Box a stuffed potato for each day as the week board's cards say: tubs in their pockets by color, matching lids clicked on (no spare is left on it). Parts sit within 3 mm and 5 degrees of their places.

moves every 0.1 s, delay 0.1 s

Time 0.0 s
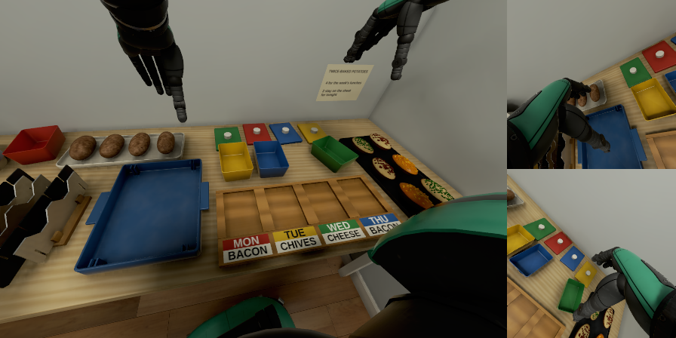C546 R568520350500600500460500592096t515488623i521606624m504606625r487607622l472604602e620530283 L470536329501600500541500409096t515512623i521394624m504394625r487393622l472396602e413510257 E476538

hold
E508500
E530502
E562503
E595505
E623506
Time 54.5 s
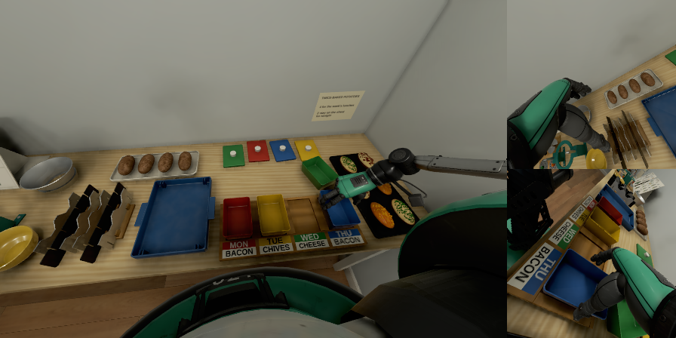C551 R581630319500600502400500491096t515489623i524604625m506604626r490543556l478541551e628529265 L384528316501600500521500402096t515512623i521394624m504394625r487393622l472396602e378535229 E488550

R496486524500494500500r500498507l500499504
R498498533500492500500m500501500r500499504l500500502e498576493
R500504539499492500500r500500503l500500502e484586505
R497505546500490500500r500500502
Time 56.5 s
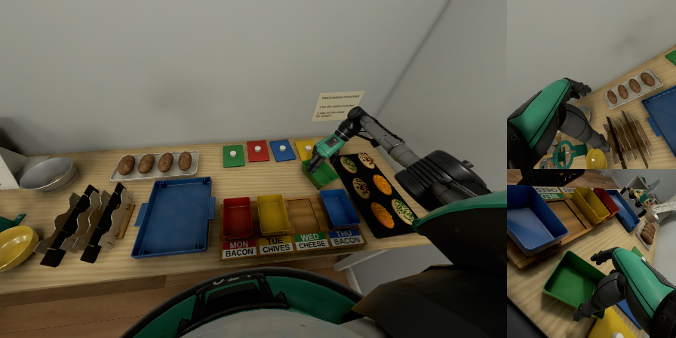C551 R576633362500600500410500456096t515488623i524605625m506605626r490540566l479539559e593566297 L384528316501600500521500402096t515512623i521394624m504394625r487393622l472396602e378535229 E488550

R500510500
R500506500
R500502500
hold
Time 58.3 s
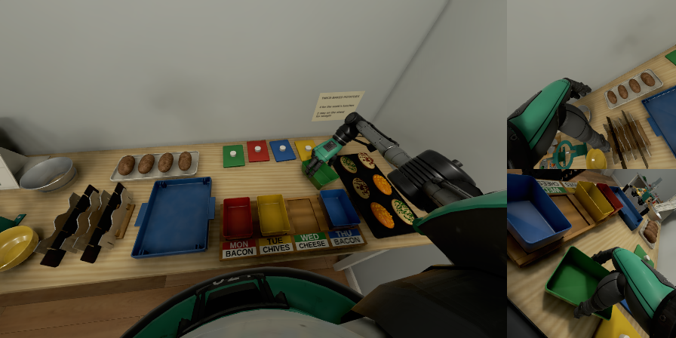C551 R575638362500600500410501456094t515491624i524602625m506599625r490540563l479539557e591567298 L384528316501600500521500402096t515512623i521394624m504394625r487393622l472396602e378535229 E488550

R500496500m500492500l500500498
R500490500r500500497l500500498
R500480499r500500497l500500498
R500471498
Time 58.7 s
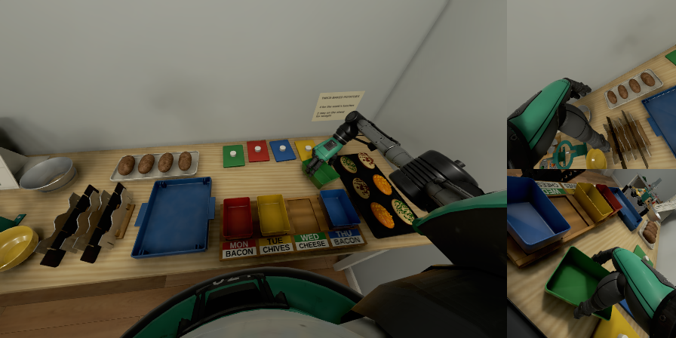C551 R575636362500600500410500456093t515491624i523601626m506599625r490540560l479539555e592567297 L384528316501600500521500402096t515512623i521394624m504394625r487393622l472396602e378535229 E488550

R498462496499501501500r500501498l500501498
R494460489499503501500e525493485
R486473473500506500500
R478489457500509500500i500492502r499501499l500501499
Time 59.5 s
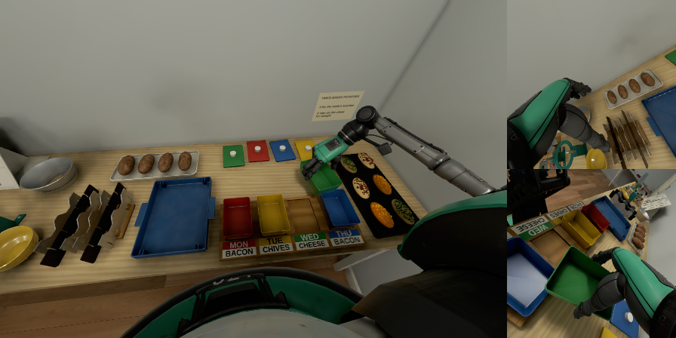C551 R563618339501600501404501473094t515492624i524602626m506599625r490542557l478541551e619561271 L384528316501600500521500402096t515512623i521394624m504394625r487393622l472396602e378535230 E488550

R473501451499511501500
R474504454499510501500
R481517466500507501500
R490528481500504501500e501501495
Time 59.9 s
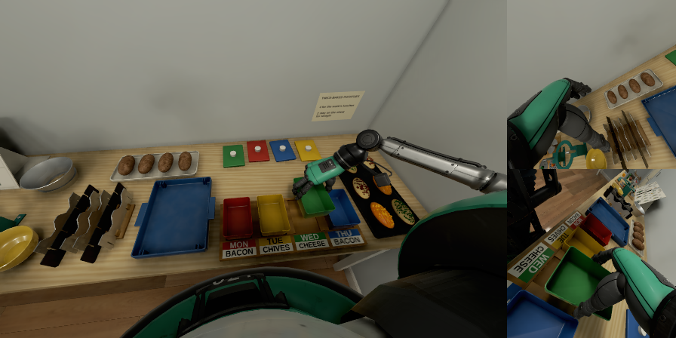C551 R552620319501600500401501487094t515491624i524601626m506599625r490542556l478542551e627549263 L384528316501600500521500402096t515512623i521394624m504394625r487393622l472396602e378535230 E488550

R496528493
R499522499
R500512501
hold
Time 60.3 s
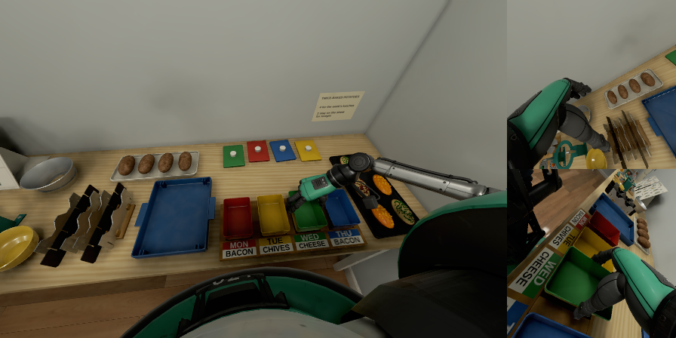C551 R550631315500600500401500489094t515491624i524601626m506599625r490542556l478542551e625555262 L384528316501600500521500402096t515512623i521394624m504394625r487393622l472396602e378535229 E488550

hold
hold
R502501501500501499500
R504503503500502499500
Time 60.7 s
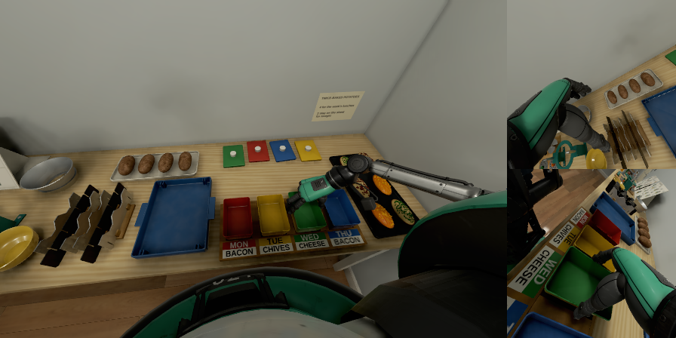C551 R550631316500600500401500489094t514491624i524601626m506599625r490542556l478542551e625555262 L384528316501600500521500402096t515512623i521394624m504394625r487393622l472396602e378535229 E488550

R503503502
R501503500t501515503r500501500
R500504500
R500505500
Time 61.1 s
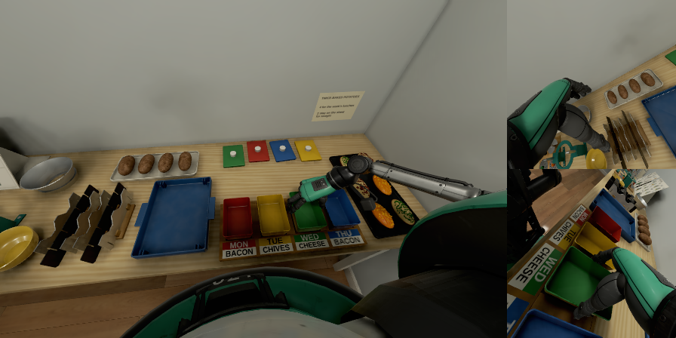C551 R551633316501600500400501491094t515491624i524601626m506599625r490543556l478542551e625556262 L384528316501600500521500402096t515512623i521394624m504394625r487393622l472396602e378535229 E488550

R500505500
R500505500
hold
hold
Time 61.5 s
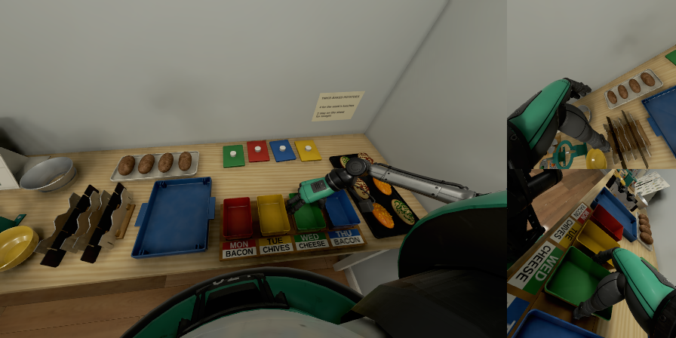C551 R551635316501600500400501491094t515491624i524601626m506599625r490543556l478542551e624557262 L384528316501600500521500402096t515512623i521394624m504394625r487393622l472396602e378535229 E488550

R500500500
hold
Rt500511502i499494501m500494500
Rt500504501i500498500m500498500
Rt500499500i500501500m500501500
Rt500499500i500502500m500502500
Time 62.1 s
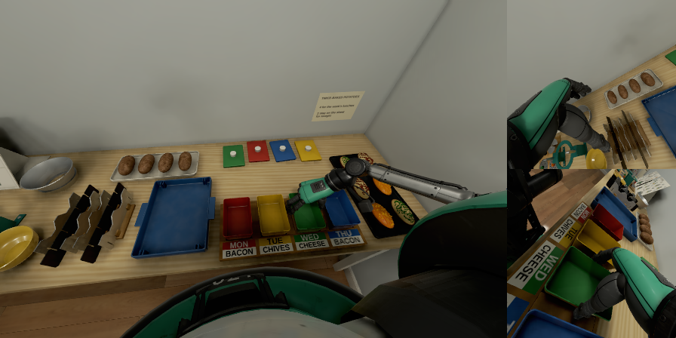C551 R551635316501600500400501491096t515490624i524602625m506599625r490543556l478542551e624557262 L384528316501600500521500402096t515512623i521394624m504394625r487393622l472396602e378535229 E488550

Rt500499500i500502500m500502500
Rt500499499i500501499m500502500
R500499500t500499500m500502500
R500492500i500502499
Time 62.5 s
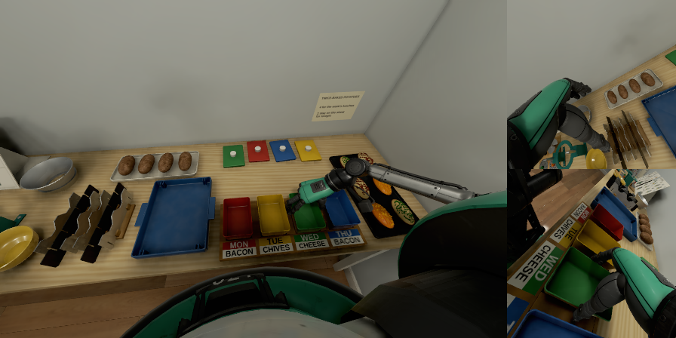C551 R551635316501600500400501491096t515488623i524602625m506602625r490543556l478542551e624557262 L384528316501600500521500402096t515512623i521394624m504394625r487393622l472396602e378535229 E488550

R500484500500500499500t500499500
R500474499
R502468502500501500500t500501500i500504499m500503500r500498503l500498503
R514474513500505500500r500497504
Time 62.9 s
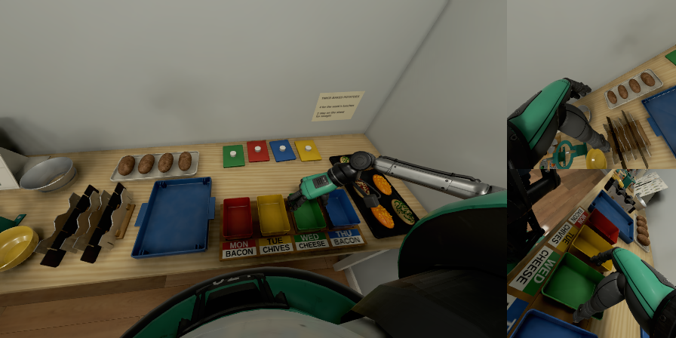C551 R551627316502600500400502491096t515487623i524601626m506602625r490543556l478542551e626552262 L384528316501600500521500402096t515512623i521394624m504394625r487393622l472396602e378535229 E488550

R526486525500511500500r500497504l501498506
R533497532500514500500r500499505l501500504
R536504535500515500500r500500504l501500502
R537507536500516500500r500501503l500500502
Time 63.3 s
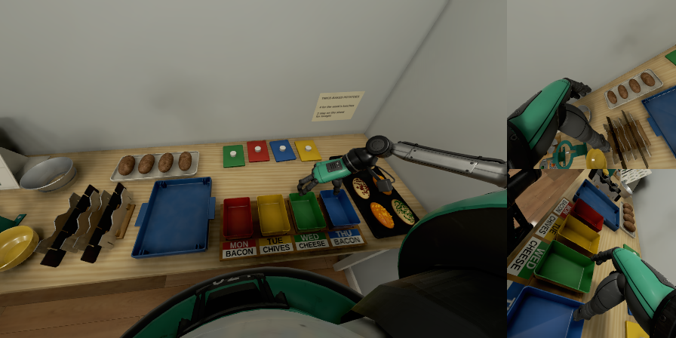C551 R563622327502600500400502507096t515488623i524604625m506605625r490540562l479540556e628542263 L384528316501600500521500402096t515512623i521394624m504394625r487393622l472396602e378535229 E488550

R537507535501516500500r500500502
R537506535501515500500r500500502l500500502
R537506536501515500500r500500502
R536506536501515500500l500500501
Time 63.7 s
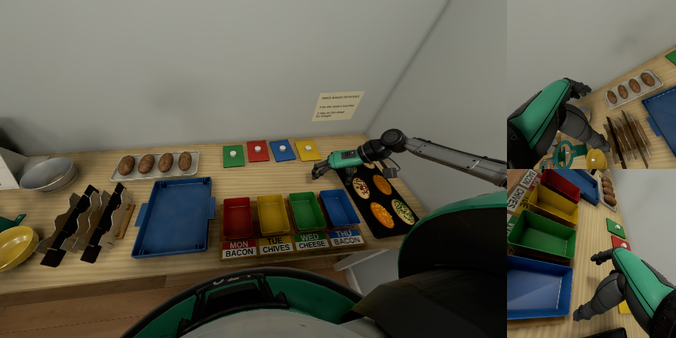C551 R581625344500600500406500533096t515488623i524604625m506605625r490540565l478540559e626550264 L384528316501600500521500402096t515512623i521394624m504394625r487393622l472396602e378535229 E488550

R536507535501516499500
R537507535500516499500
R537506535500515499500l501499501
R537506536501515499500
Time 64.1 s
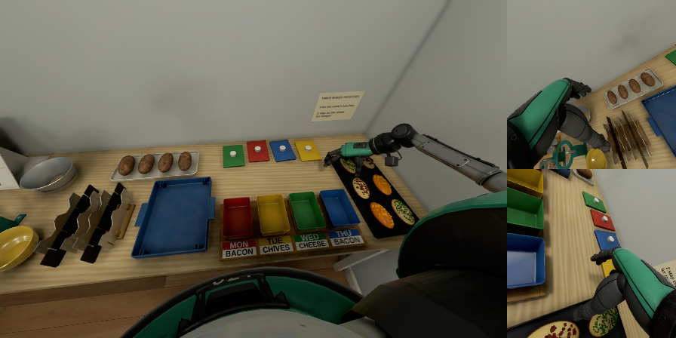C551 R594627357500600499415500552096t515488623i524604625m506605625r490540566l478540559e623557267 L384528316501600500521500402096t515512623i521394624m504394625r487393622l472396602e378535229 E488550

R536506535501515499500
R533506532501514499500
R528506528501512499500
R520508520501508499500
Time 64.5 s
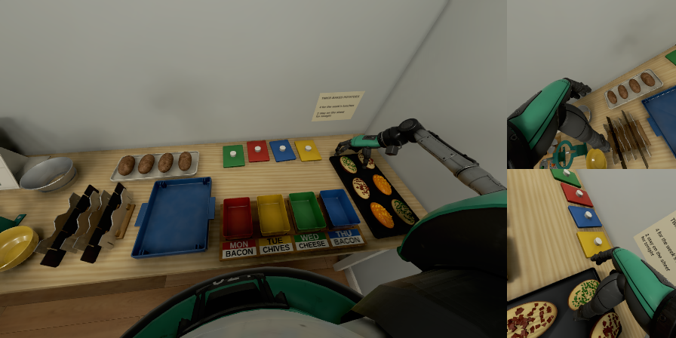C551 R609630371500600500427500569096t515488623i524604625m506605625r490540566l479539560e615563276 L384528316501600500521500402096t515512623i521394624m504394625r487393622l472396602e378535229 E488550

R512509511501505499500
R505506505
hold
R500500500
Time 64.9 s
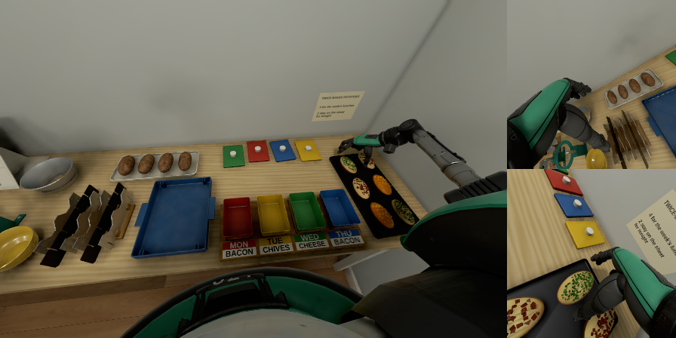C551 R613633376500600500432500573096t515488623i524604625m506605625r490540566l479539560e610565282 L384528316501600500521500402096t515512623i521394624m504394625r487393622l472396602e378535229 E488550

hold
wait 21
Ri499501500m500499500
Ri497501499m499481499
Ri494501499m498456485
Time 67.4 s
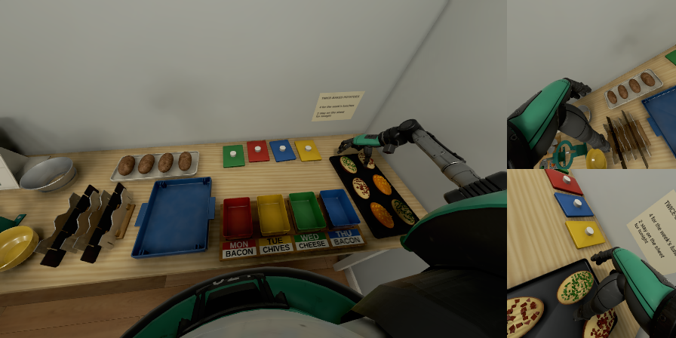C551 R613633376501600500432500573096t515488623i523605625m506604625r490540566l479539560e610565282 L384528316501600500521500402096t515512623i521394624m504394625r487393622l472396602e378535229 E488550

Ri493501499m499445462
Rt500499500m501460457
Rm501483469
Rm501496487
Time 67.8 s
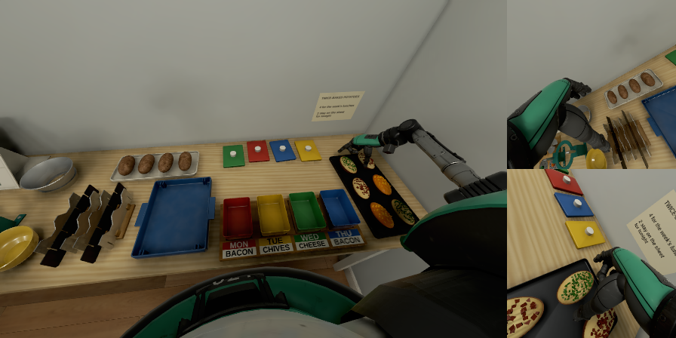C551 R613633376501600500432500573073t515487623i516606624m506544582r490540566l479539560e610565282 L384528316501600500521500402096t515512623i521394624m504394625r487393622l472396602e378535229 E488550

Rm501499494
Rm500500495
hold
R500504499
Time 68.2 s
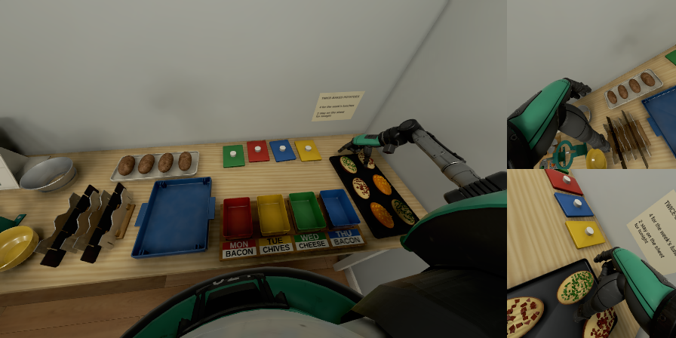C551 R613633376501600500432500573072t515487623i516606624m506543575r490540566l479539560e610565282 L384528316501600500521500402096t515512623i521394624m504394625r487393622l472396602e378535229 E488550

R500511498499501500500
R500518498
R500521500
R500519500
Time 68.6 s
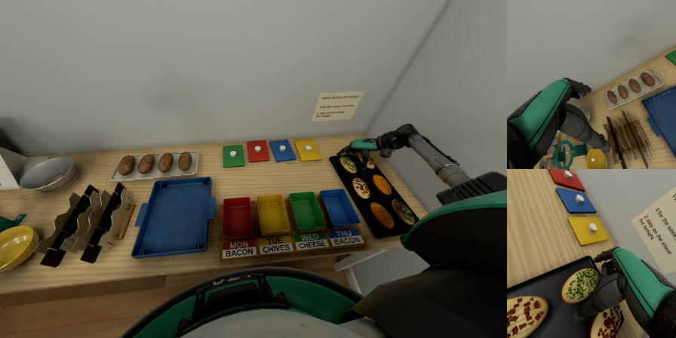C551 R613639375501600499432501574072t515487623i516606624m506544574r490540566l479539560e608566284 L384528316501600500521500402096t515512623i521394624m504394625r487393622l472396602e378535229 E488550

R500513500
R500507500
hold
hold
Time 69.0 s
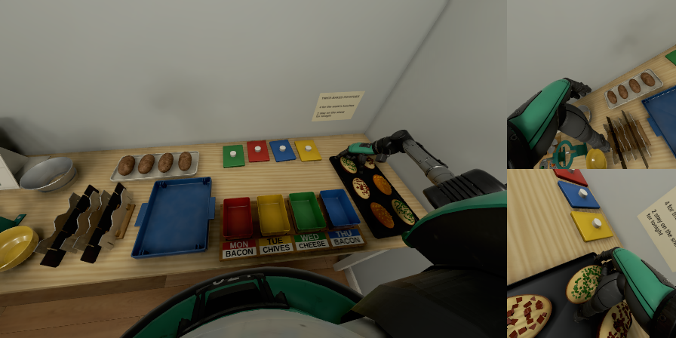C551 R613644375500600499432501574072t515487623i516606624m506544574r490540566l479539560e604568286 L384528316501600500521500402096t515512623i521394624m504394625r487393622l472396602e378535229 E488550

hold
hold
R500500500
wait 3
Rt500509502i499489502
Rt500510502
Ri500491501
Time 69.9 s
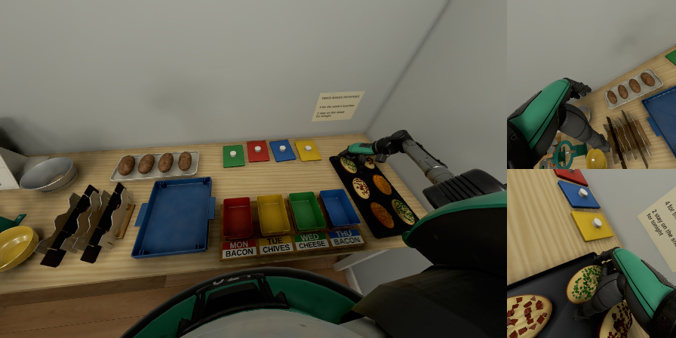C551 R613644375501600499432501574061t515494624i515597625m506544574r490540566l479539560e604568286 L384528316501600500521500402096t515512623i521394624m504394625r487393622l472396602e378535229 E488550

Rt500505500i500495500
Rt500503500i500495500
Rt500503500i500495500
Rt500504500i500499500
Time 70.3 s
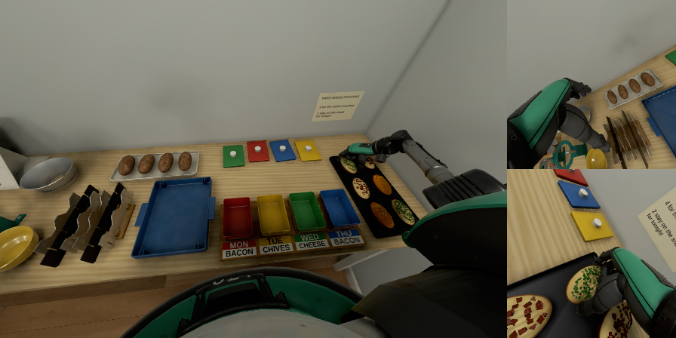C551 R613644375501600499432501574054t515499625i515592625m506544574r490540566l479539560e604568286 L384528316501600500521500402096t515512623i521394624m504394625r487393622l472396602e378535229 E488550

Ri500495501l500500499
Rt500510501i500489501m500500497r500500497l500500498
Rt500516501i501481500l500500497
Rt500517501m500500497r500500497l501500497
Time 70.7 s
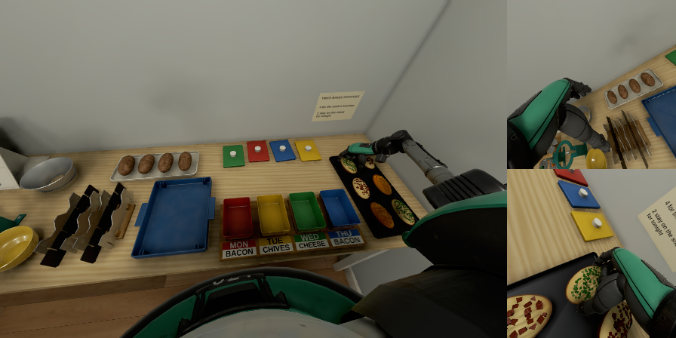C551 R613644375501600499432501574051t515501625i515589626m506544573r490540565l479539559e604568286 L384528316501600500521500402096t515512623i521394624m504394625r487393622l472396602e378535229 E488550

Rt500518500i501483499m501500497r500500497
Rt500519500m501500497r500500497l501501497
Rm500500497r500500497
Rt500518500i501483500m500500497r500500497l500500498
Rt500517500m500500497r500500497l500500498
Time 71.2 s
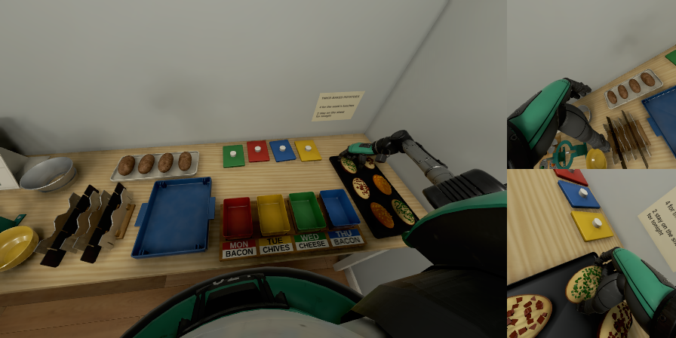C551 R613644375501600499432501574049t515502625i515588625m507544568r491540561l479540555e604568286 L384528316501600500521500402096t515512623i521394624m504394625r487393622l472396602e378535229 E488550

hold
R501499500m500500497r499501498l500501498
hold
R500498500
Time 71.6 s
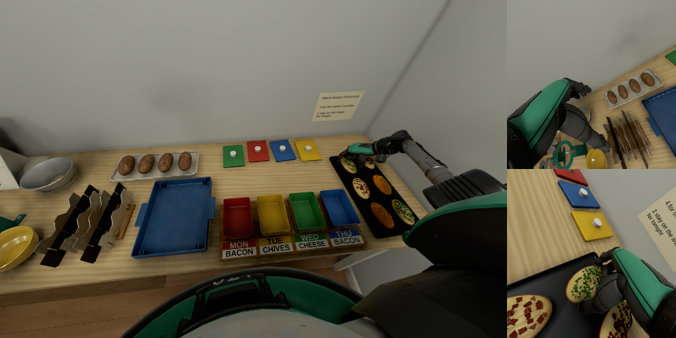C551 R613644375501600499432501574049t515502625i515589625m507544565r490540558l479540552e604568287 L384528316501600500521500402096t515512623i521394624m504394625r487393622l472396602e378535229 E488550

Rm500501499r500501499l500501499
R500499500
hold
Rr500502499l500501500
hold
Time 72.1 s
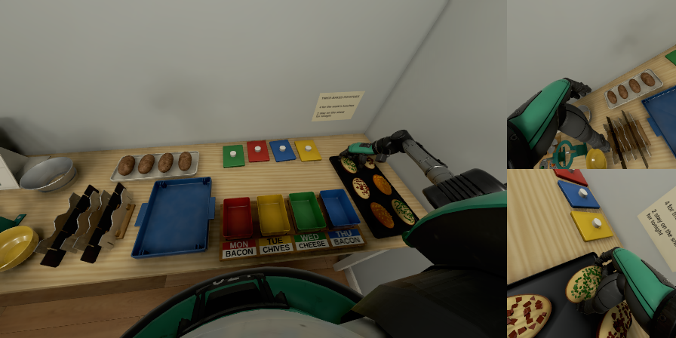C551 R613644375501600499432501574049t515502625i515588625m506545563r490542556l478542551e604568287 L384528316501600500521500402096t515512623i521394624m504394625r487393622l472396602e378535229 E488550

R500496500
R500492500
R499484499
R497476497e519492486
R490469492
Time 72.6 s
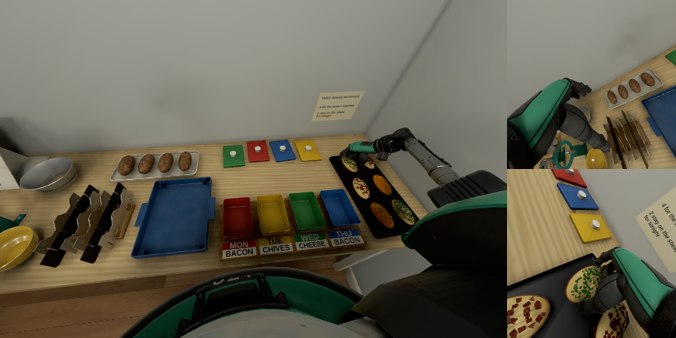C551 R613641375501600499432501574049t515502625i515588625m506545563r490543556l478542551e606567284 L384528316501600500521500402096t515512623i521394624m504394625r487393622l472396602e378535229 E488550

R480467486
R469471479
R461478474499500501500
R456487470
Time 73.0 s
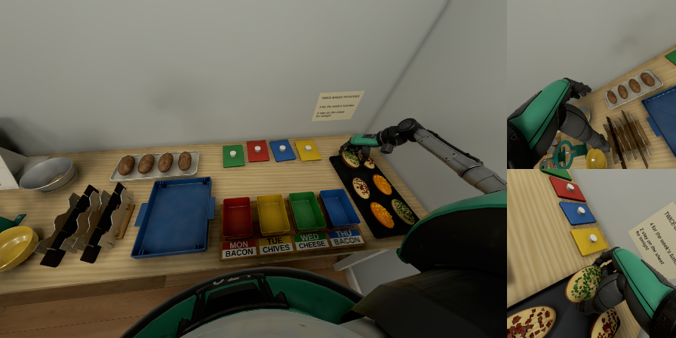C551 R603627368502600500433501574049t515502625i515588625m506545563r490543556l478542551e621558270 L384528316501600500521500402096t515512623i521394624m504394625r487393622l472396602e378535229 E488550

R455493470
R454497469
R454499469
R455500469
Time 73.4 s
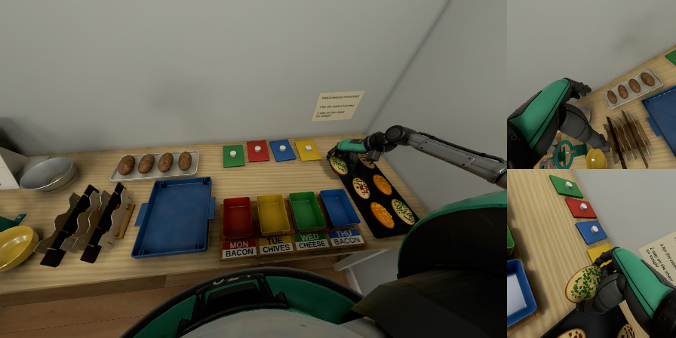C551 R587624357501600500433501574049t515502625i515588625m506545563r490543556l478542551e626549265 L384528316501600500521500402096t515512623i521394624m504394625r487393622l472396602e378535229 E488550

R456499470
R456499470499500501500
R455499469
R456500469
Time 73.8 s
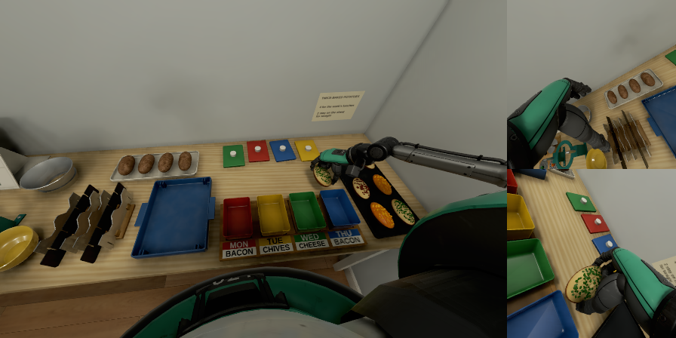C551 R568624344501600500433501574049t515502625i515588625m506545563r490543556l478542551e628542264 L384528316501600500521500402096t515512623i521394624m504394625r487393622l472396602e378535229 E488550

R456499470t499517500i502482499
R456499470
R456500470e493529497
R456500470
